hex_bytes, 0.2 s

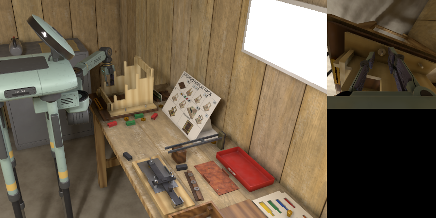R -348 982 2105, 10 99 -10, 71 0 71, 35. Base. Camera 1051, 2 48 88, 100 -4 0

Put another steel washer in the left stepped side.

7FC7ED70880480081CA5A800800800
